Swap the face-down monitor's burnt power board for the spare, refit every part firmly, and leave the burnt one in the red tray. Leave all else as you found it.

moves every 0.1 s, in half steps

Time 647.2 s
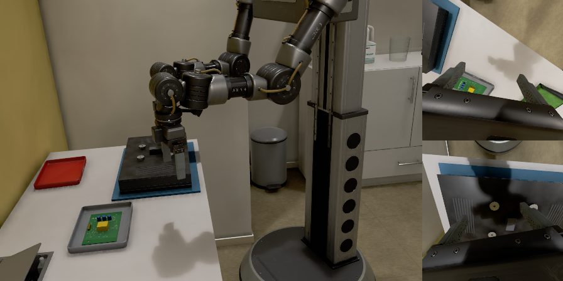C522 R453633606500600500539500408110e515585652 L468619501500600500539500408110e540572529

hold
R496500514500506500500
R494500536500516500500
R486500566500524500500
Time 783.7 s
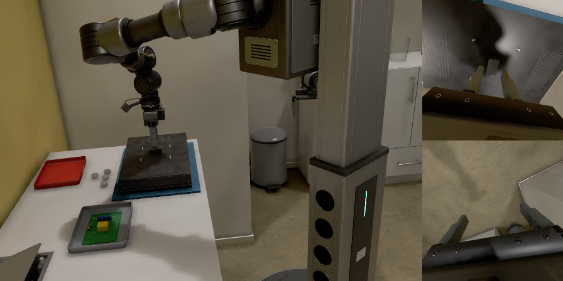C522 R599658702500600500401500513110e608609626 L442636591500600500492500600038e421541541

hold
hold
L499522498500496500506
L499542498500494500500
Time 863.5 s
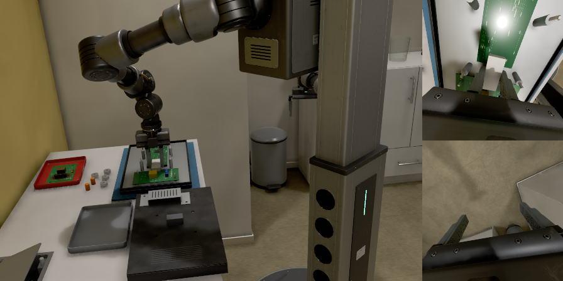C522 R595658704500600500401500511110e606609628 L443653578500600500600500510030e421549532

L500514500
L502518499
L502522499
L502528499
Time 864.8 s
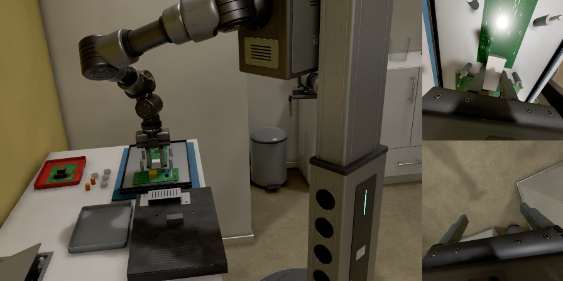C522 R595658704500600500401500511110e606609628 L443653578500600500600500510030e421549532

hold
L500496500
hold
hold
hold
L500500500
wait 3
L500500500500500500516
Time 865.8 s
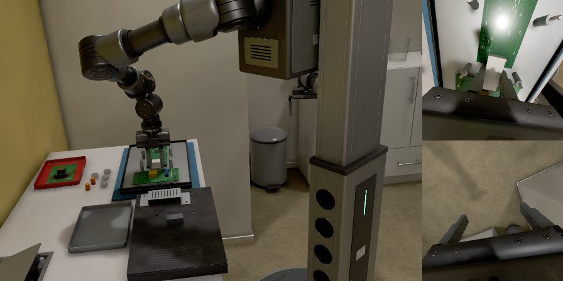C522 R595658704500600500401500511110e606609628 L443653578500600500600500510030e421549532

hold
hold
hold
L502494499
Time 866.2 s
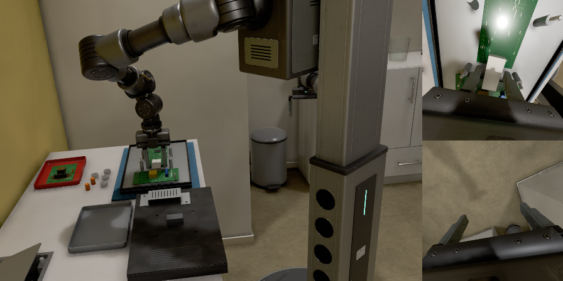C522 R595658704500600500401500511110e606609628 L443653578500600500600500510046e421549532

L502482499
L500468500
L500460500
L499464498
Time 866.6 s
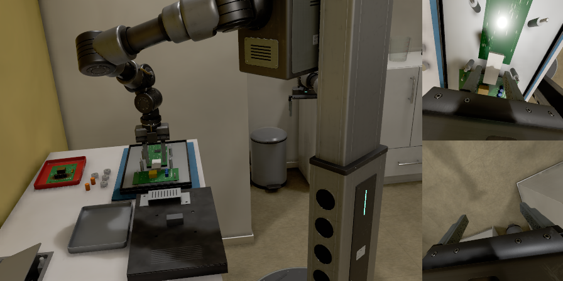C522 R595658704500600500401500511110e606609628 L443647578500600500600500510046e420546531

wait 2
L500500500
hold
L500498500500500500540
L502482492500500500540
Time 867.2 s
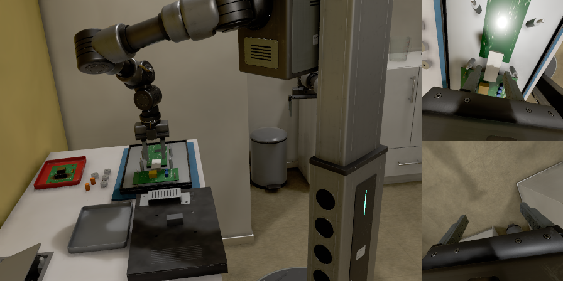C522 R595658704500600500401500511110e606609628 L443646578500600500600500510047e419544531

L505464481500500500540
L511458452500500500540
L518468420500500500534
L522482396
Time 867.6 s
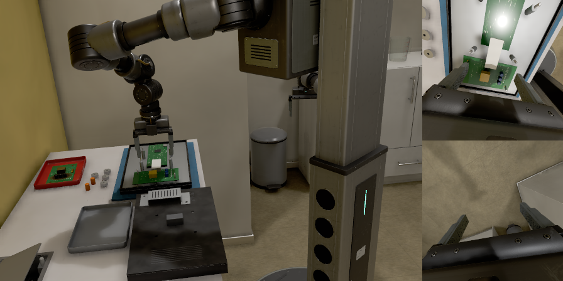C522 R595658704500600500401500511110e606609628 L445639570500600500600500509104e417540524

L525494388
L525500385
L526502387e502496406
L526500387e506490404
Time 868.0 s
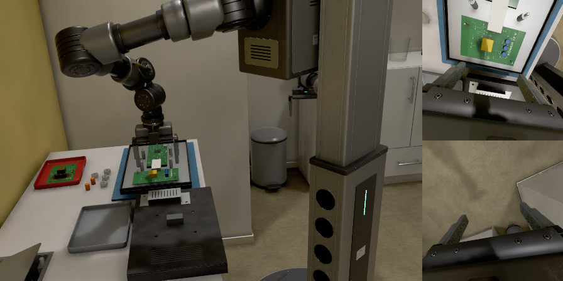C522 R595658704500600500401500511110e606609628 L449638548500600501600500510110e416540505

L526500387
L525504392499500498500
L521512402
L516524425
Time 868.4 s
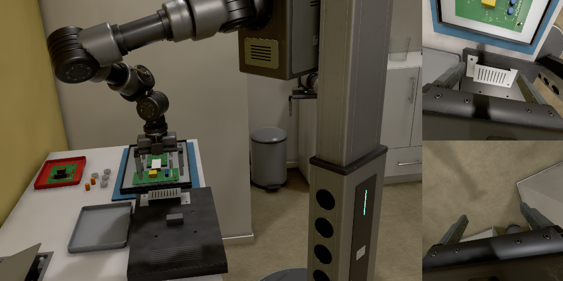C522 R595658704500600500401500511110e606609628 L454639527500600500600500510110e420539486

L509532453
L504526479
L500514493
hold
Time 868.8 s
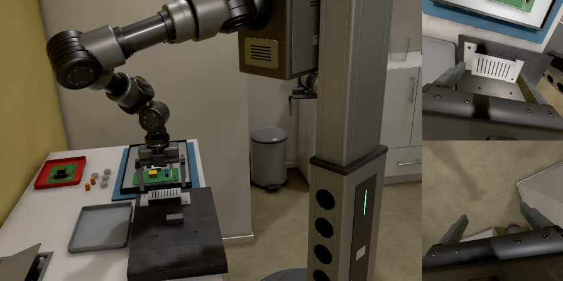C522 R595658704500600500401500511110e606609628 L456644521500600500600500510110e422540480

hold
hold
hold
hold
L502500503
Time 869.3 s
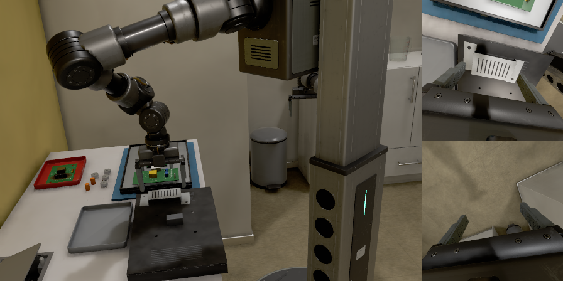C522 R595658704500600500401500511110e606609628 L456644521501600500600499510110e422540479

hold
hold
hold
L500520500
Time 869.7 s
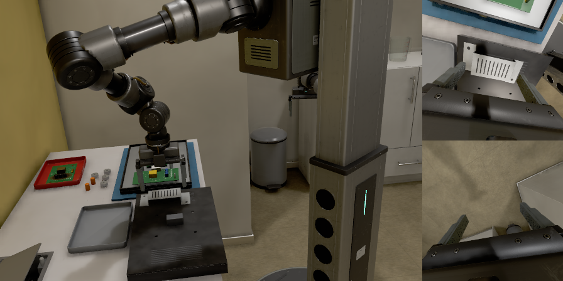C522 R595658704500600500401500511110e606609628 L456644521501600500600499510110e422540480

L503540501
L502546499
L500536500
L500520500
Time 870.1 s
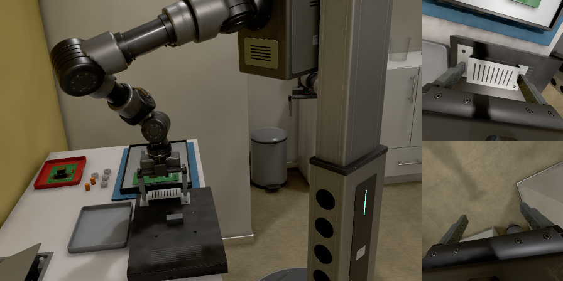C522 R595658704500600500401500511110e606609628 L456652521501600500600499510110e422544482

hold
hold
L500500500
hold
L500500500498500501481
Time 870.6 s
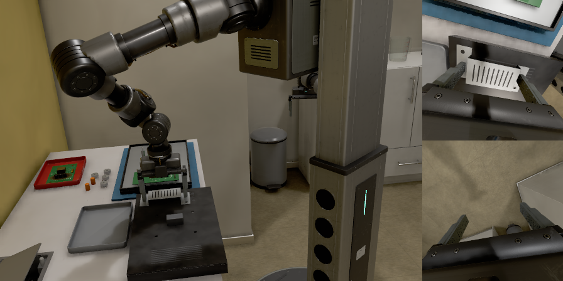C522 R595658704500600500401500511110e606609628 L456652521501600500600499510110e422545482

hold
hold
hold
hold
hold
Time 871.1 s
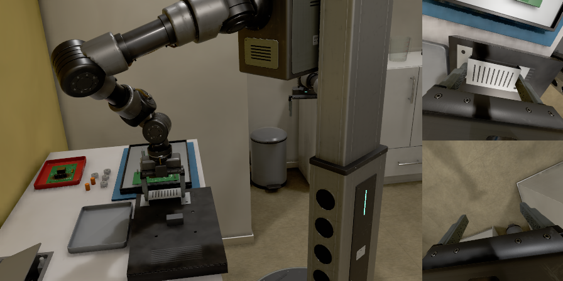C522 R595658704500600500401500511110e606609628 L456652522500600499600500510095e422545483

L500488500
L500466500
L495442512
L490430534
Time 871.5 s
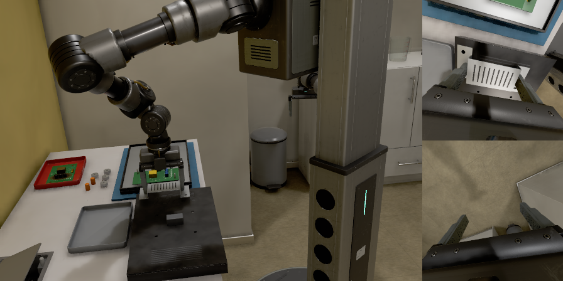C522 R595658704500600500401500511110e606609628 L456645523500600500600500510095e422542482

L482438564500500500500e478474557
L475462591e473484588
L470484606
L469496613
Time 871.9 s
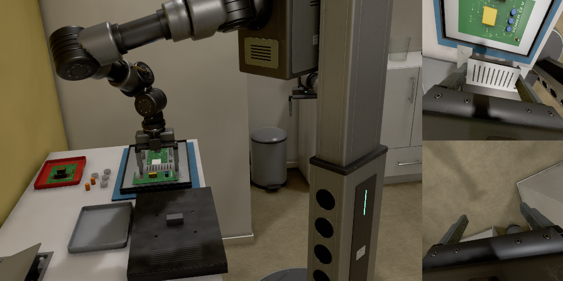C522 R595658704500600500401500511110e606609628 L451638540500600500600500510095e417539495

L471500608
L473500600501500502500
L477500583
L482498564
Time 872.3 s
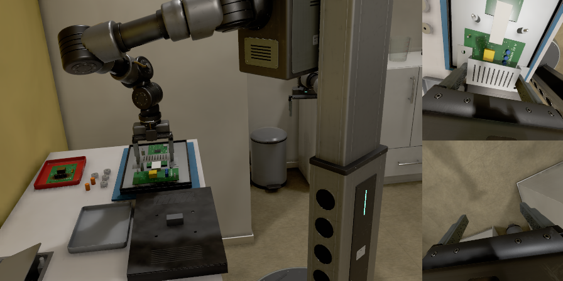C522 R595658704500600500401500511110e606609628 L446638558500600500600500510095e416540512

L488498542
L493500520
hold
hold
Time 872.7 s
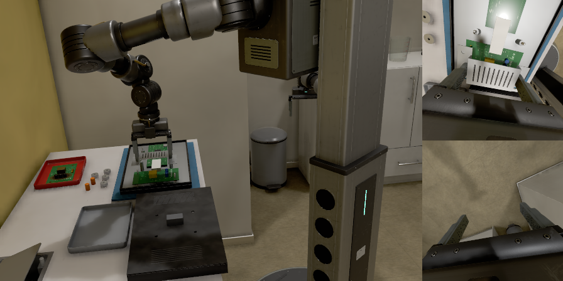C522 R595658704500600500401500511110e606609628 L444638562500600500600500510095e416540517

hold
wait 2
L501500497
hold
hold
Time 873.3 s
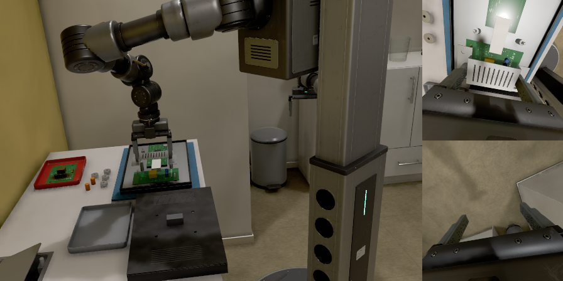C522 R595658704500600500401500511110e606609628 L444638562500600500600500510095e416540516

hold
L500514500
L500530500e504514507
L500538500e504516507
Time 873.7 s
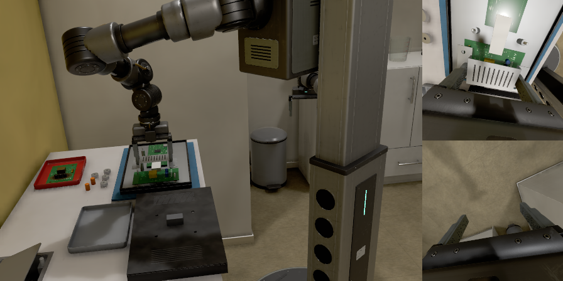C522 R595658704500600500401500511110e606609628 L444642562500600500600500510095e417542517

L498532501
L500526500
L502520499
L500510500
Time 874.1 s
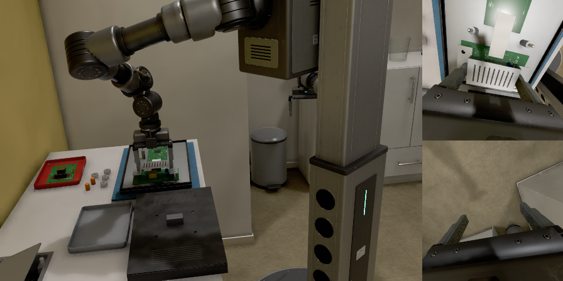C522 R595658704500600500401500511110e606609628 L444647562500600500600500510095e417544518

hold
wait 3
L500504500
L502508499
L502510499
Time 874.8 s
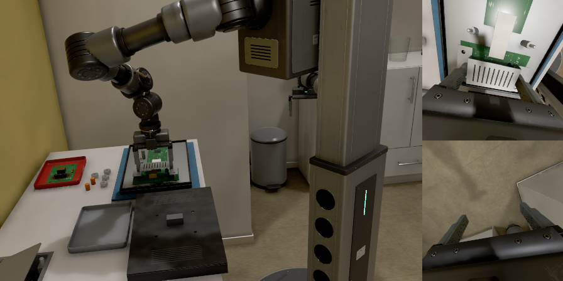C522 R595658704500600500401500511110e606609628 L444648562500600500600500510095e418545518

L500510500
L500510500
L500510500
L500510500
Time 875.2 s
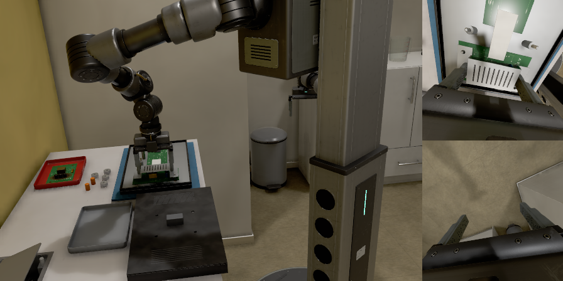C522 R595658704500600500401500511110e606609628 L444650562500600500600500510095e418546518

L500510500
L500510500
L500510500
L500510500
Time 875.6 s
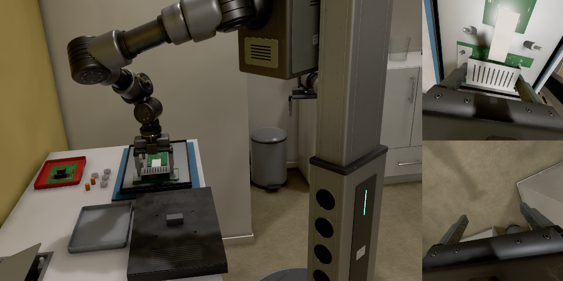C522 R595658704500600500401500511110e606609628 L444652562500600500600500510095e418548518

L500510500
L500500500
hold
hold
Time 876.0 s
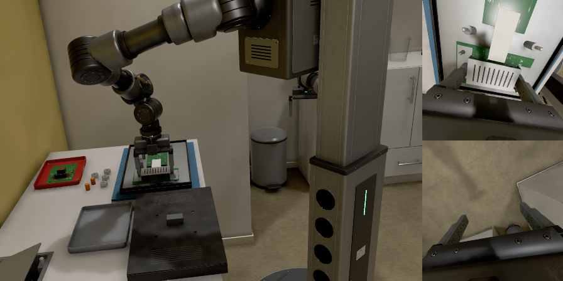C522 R595658704500600500401500511110e606609628 L444652562500600500600500510095e418548518

hold
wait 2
L500500500500500500515
hold
hold
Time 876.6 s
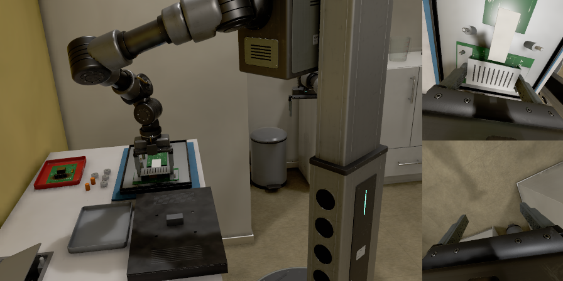C522 R595658704500600500401500511110e606609628 L444652562500600500600500510099e418548518

hold
hold
hold
L501494502
L500482500
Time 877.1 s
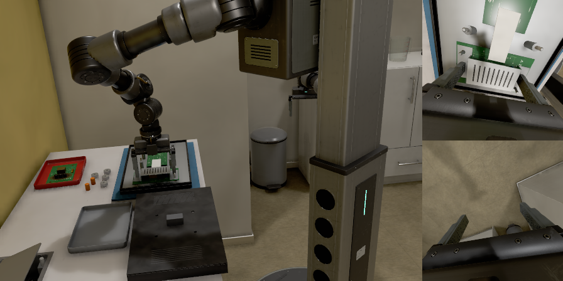C522 R595658704500600500401500511110e606609628 L444652562500600500600500510110e418548518

L500468500
L502460499
L502462499
L500476500
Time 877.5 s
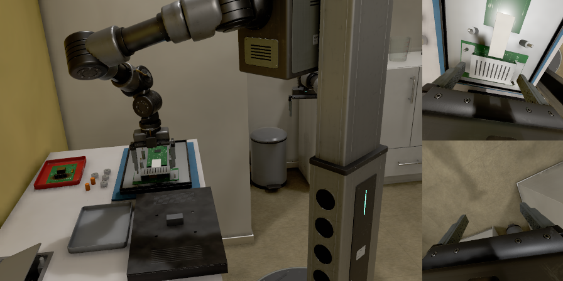C522 R595658704500600500401500511110e606609628 L444645562500600500600500510110e417544517

hold
hold
hold
L487482501500476500460
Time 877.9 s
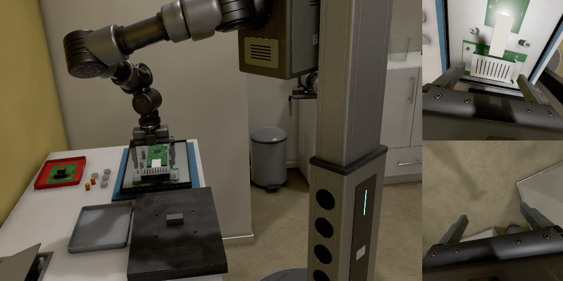C522 R595658704500600500401500511110e606609628 L444644562500600500600500510110e417543517

L469466502500450500460
L435464508500434500460
L408478510500432500460
L389490512500432500460
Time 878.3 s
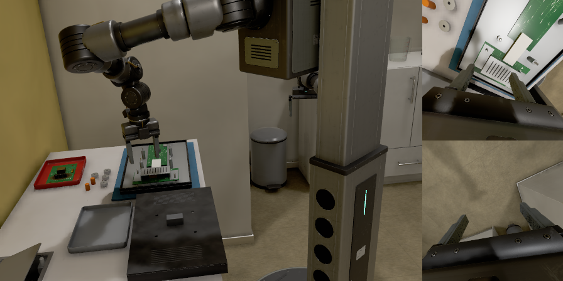C522 R595658704500600500401500511110e606609628 L434639563500600500589500545067e416539513

L384496512500432500465
L383500513500434500500
L383500513500434500500
L383502513501434502500e500498528
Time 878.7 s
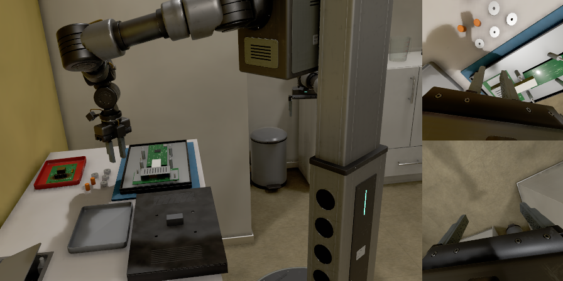C522 R595658704500600500401500511110e606609628 L411638565501600500560500580032e416538513

L387510513501434502500
L402532511501434502500
L426552509500434500500
L456560505498434501500
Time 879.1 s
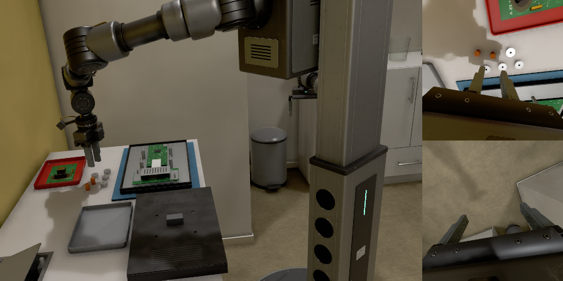C522 R595658704500600500401500511110e606609628 L392644567501600500520499598032e417542522

L480554502499438503500
L496534500499458503500
hold
hold
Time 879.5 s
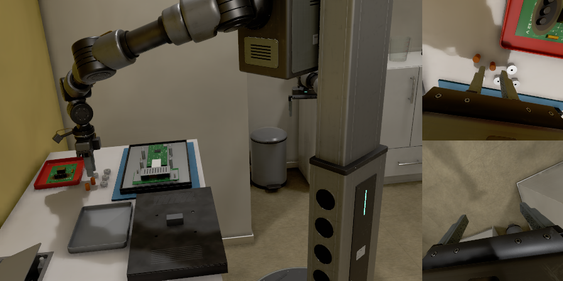C522 R595658704500600500401500511110e606609628 L389651567500600500490500599032e419548526

hold
L500516500
L500530500
L500540500
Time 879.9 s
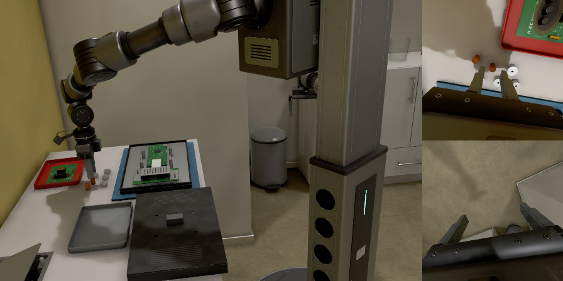C522 R595658704500600500401500511110e606609628 L389654567500600500490500600032e420550527

L500536500
L500530500
L500522500
L500512500
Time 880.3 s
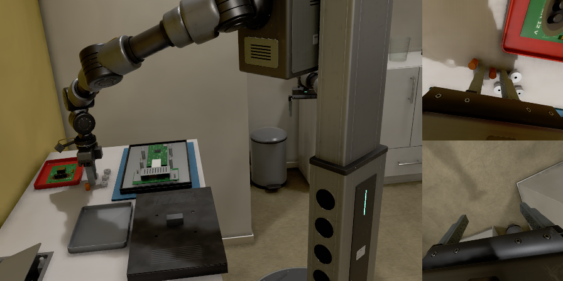C522 R595658704500600500401500511110e606609628 L389660567500600500490500600032e422554530

hold
hold
L500500500500500500468
hold
hold
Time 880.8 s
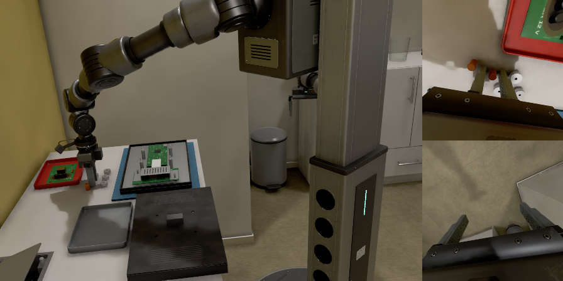C522 R595658704500600500401500511110e606609628 L389660567500600500490500600021e423555531

hold
hold
hold
L500494500
L500474500
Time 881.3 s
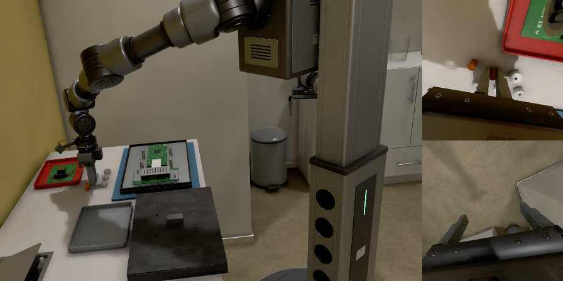C522 R595658704500600500401500511110e606609628 L389660567500600500490500600014e423555530

L502448499
L509418499
L522404498
L553412499
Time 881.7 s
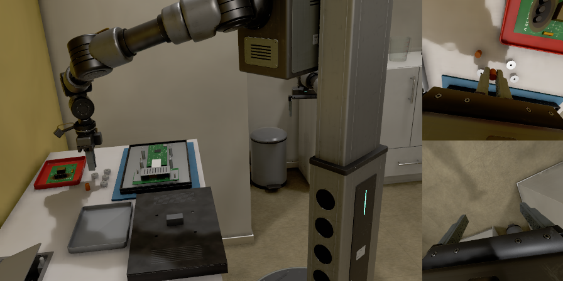C522 R595658704500600500401500511110e606609628 L392644568500600500490500600014e418546522

L587438498
L613468499e493486457
L619490497e498498473
L616500499
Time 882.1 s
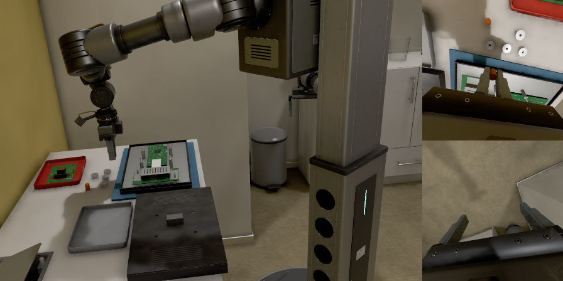C522 R595658704500600500401500511110e606609628 L412638567499600500490500600014e417542513

L608502499
L587500498
L564500499
L537502499
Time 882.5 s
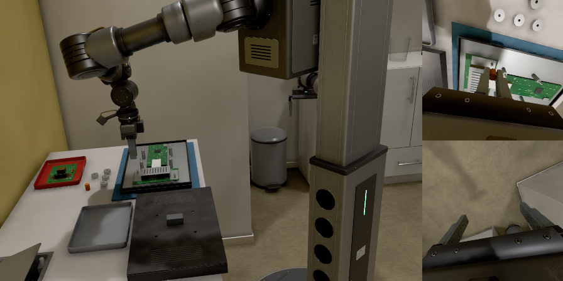C522 R595658704500600500401500511110e606609628 L428638567500600500490500600014e417544513

L516502500500500500500
hold
hold
hold
L498516501
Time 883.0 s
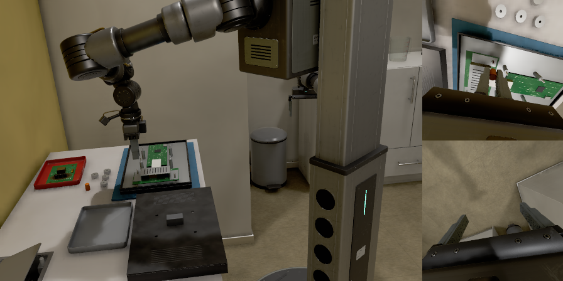C522 R595658704500600500401500511110e606609628 L429638567500600500490500600014e417545513

L497532502
L498540501
L498534501
L499528498
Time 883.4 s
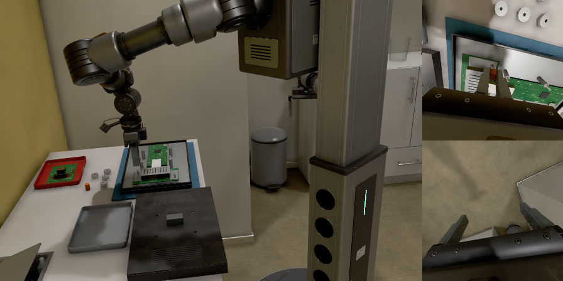C522 R595658704500600500401500511110e606609628 L428645568500600500490500600014e418548514

L500520500
L502512499
L500504500
hold
hold
